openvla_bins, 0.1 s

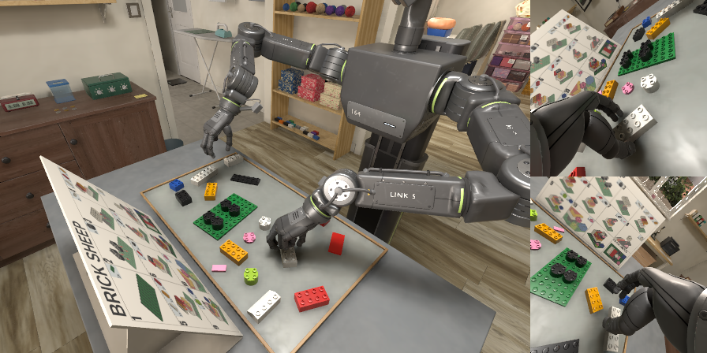R -133 -76 776, -1 81 59, -78 36 -52, 40, tips 13 13 104, 20 66 106, 5 65 105, -9 34 56, -18 33 50. L 54 160 634, -2 81 58, 100 -4 9, 43, tips 13 -11 104, 20 -67 105, 6 -67 105, -8 -34 56, -18 -33 50. Base. Camera 535, 1 -81 -59

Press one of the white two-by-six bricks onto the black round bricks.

128 128 128 128 128 128 126 128 128 128 128 128 128 128 128 128 128 128 128 128 128 128 128 129 129 128 128 128 106 128 128 128 128 128 128 128 128 128 128 128 128 128 128 128 128 128 128
